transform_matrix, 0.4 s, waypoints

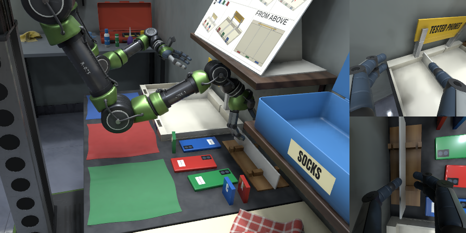R 648 -343 96, 11 -35 -93, -99 -4 -10, 24, tips 0 -21 145, 12 19 146, -12 20 146. L 645 275 145, 78 -45 -44, -50 -86 0, 89, tips 0 54 146, 12 -52 147, -12 -52 147. Base. Camera 137 -1103 625, 28 84 -47, 95 -30 3
right matrix: 0.007 -0.994 0.109 0.648 -0.936 -0.044 -0.350 -0.343 0.352 -0.100 -0.931 0.096; gripper: 0.024; thumb: 0.000 -0.021 0.145; index: 0.012 0.019 0.146; middle: -0.012 0.020 0.146
left matrix: 0.380 -0.503 0.777 0.645 -0.217 -0.865 -0.453 0.275 0.899 0.003 -0.438 0.145; gripper: 0.089; thumb: 0.000 0.054 0.146; index: 0.012 -0.052 0.147; middle: -0.012 -0.052 0.147
base: 0.000 0.000 0.000

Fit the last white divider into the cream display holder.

right matrix: -0.082 -0.993 0.084 0.665 -0.931 0.047 -0.363 -0.380 0.356 -0.108 -0.928 0.087; gripper: 0.023; middle: -0.012 0.019 0.146
left matrix: 0.372 -0.499 0.783 0.645 -0.210 -0.866 -0.453 0.276 0.904 0.004 -0.427 0.145; gripper: 0.090; index: 0.012 -0.053 0.147; middle: -0.012 -0.051 0.147
